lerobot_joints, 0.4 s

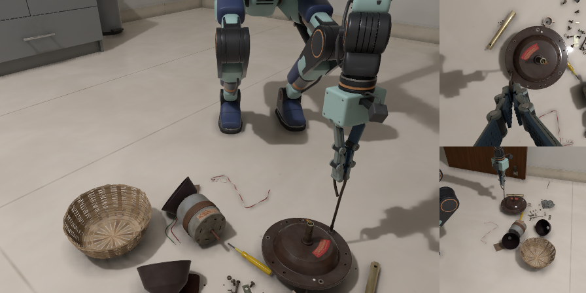R joints -15 83 -15 74 39 25 139, 579 42 215, 5 1 -100, 32 -95 1, 4. Torso joints 7. Camera 1139 -259 636, -85 7 -53, 8 100 0
{"j1.pos": -14.5, "j2.pos": 83.1, "j3.pos": -15.5, "j4.pos": 74.2, "j5.pos": 39.1, "j6.pos": 24.7, "j7.pos": 138.6, "grip.pos": 3, "t1.pos": 7.1}

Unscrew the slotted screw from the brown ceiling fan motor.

{"j1.pos": -14.7, "j2.pos": 83.5, "j3.pos": -15.6, "j4.pos": 73.4, "j5.pos": 38.6, "j6.pos": 25.5, "j7.pos": 138.3, "grip.pos": 0, "t1.pos": 7.0}
